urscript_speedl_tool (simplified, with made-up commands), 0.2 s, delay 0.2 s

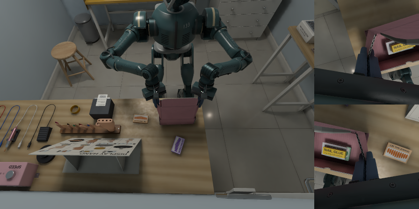R -41 734 415, 10 95 -28, -90 -4 -43, 2. L 185 735 411, -9 96 -26, -87 5 49, 2. Base. Camera 892, -5 87 49, 100 5 0

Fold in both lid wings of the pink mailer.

right: speedl(in_tool([-0.018, -0.037, 0.005, -0.19, 0.18, 0.62]), a=5)
right: rq_move(254)
left: speedl(in_tool([-0.013, 0.035, 0.005, 0.15, 0.15, -0.62]), a=5)
left: rq_move(255)
set_base([0.000, 0.000, 0.00])
